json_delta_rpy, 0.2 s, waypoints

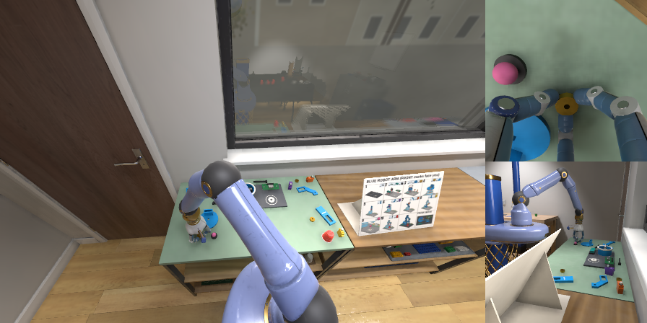R 398 329 815, -1 0 -100, 0 100 0, 20, tips 0 -18 146, 16 9 146, -16 8 146. Base. Camera 24 145 1624, 74 -6 -66, -8 -100 0

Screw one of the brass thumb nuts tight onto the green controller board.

{"arm": {"position": {"x": 0.1, "y": 0.0, "z": 0.2}, "grip": 0.04, "thumb": {"thumb_x": 0.0, "thumb_y": 8.7, "thumb_z": -3.6}, "index": {"index_x": -10.7, "index_y": -5.8, "index_z": -4.7}, "middle": {"middle_x": 11.5, "middle_y": -5.9, "middle_z": -5.7}}, "base": {"forward": 0.0, "left": 0.1, "turn_left": 0.0}}
